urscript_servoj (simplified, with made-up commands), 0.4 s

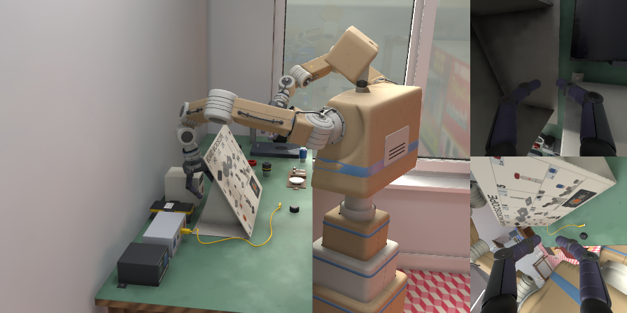R joints 122 13 -116 99 -8 29 -55, 350 93 238, -18 76 -62, -29 -64 -71, 24, tips 0 -21 146, 0 19 147. L joints 115 42 -132 79 -66 37 -22, 414 366 62, -16 -23 -96, 82 51 -26, 25, tips 0 21 146, 0 -21 146. Torso joints 400. Base. Camera -738 1592 785, 60 -73 -33, -77 -64 1
right: servoj([2.1217, 0.2307, -2.0280, 1.7320, -0.1483, 0.5016, -0.9626])
right: rq_move(207)
right: set_thumb([0.000, -0.021, 0.146])
right: set_index([0.000, 0.019, 0.147])
left: servoj([2.0095, 0.7278, -2.3109, 1.3793, -1.1459, 0.6467, -0.3798])
left: rq_move(204)
left: set_thumb([0.000, 0.021, 0.146])
left: set_index([0.000, -0.021, 0.146])
set_torso([0.400])
set_base([0.000, 0.000, 0.0000])

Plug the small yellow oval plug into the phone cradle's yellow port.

right: servoj([2.1207, 0.2302, -2.0286, 1.7313, -0.1479, 0.5013, -0.9632])
right: set_index([0.000, 0.019, 0.146])
left: servoj([1.9450, 0.7432, -2.2368, 1.3581, -1.1829, 0.5999, -0.4069])
left: rq_move(205)
set_base([0.000, 0.000, -0.0005])
